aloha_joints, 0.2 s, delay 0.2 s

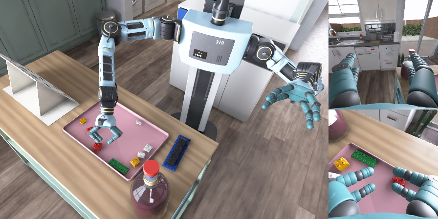R joints 94 59 -118 88 -105 26 -63, 635 -314 848, 64 18 -75, 26 -96 -1, 32, tips 19 -24 109, 19 24 109, -19 24 109, -19 -24 109. L joints 13 63 18 132 -121 49 -71, 528 291 1214, 95 -30 -7, -31 -95 -6, 112, tips 19 66 131, 19 -66 131, -19 -66 131, -19 66 131. Torso joints 652. Base. Camera 1054 50 1660, -65 -17 -74, -32 94 6
[0.219, 1.098, 0.321, 2.302, -2.113, 0.862, -1.237, 1.00, 0.019, 0.066, 0.131, 0.019, -0.066, 0.131, -0.019, -0.066, 0.131, -0.019, 0.066, 0.131, 1.646, 1.028, -2.066, 1.536, -1.840, 0.447, -1.103, 0.29, 0.019, -0.024, 0.109, 0.019, 0.024, 0.109, -0.019, 0.024, 0.109, -0.019, -0.024, 0.109, 0.652, 0.000, 0.000, 0.000]

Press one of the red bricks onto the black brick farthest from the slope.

[0.213, 1.094, 0.325, 2.304, -2.114, 0.862, -1.238, 1.00, 0.019, 0.066, 0.131, 0.019, -0.066, 0.131, -0.019, -0.066, 0.131, -0.019, 0.066, 0.131, 1.569, 1.006, -2.028, 1.327, -1.422, 0.369, -1.610, 0.29, 0.019, -0.024, 0.108, 0.019, 0.024, 0.109, -0.019, 0.024, 0.109, -0.019, -0.024, 0.109, 0.653, 0.000, 0.000, 0.000]
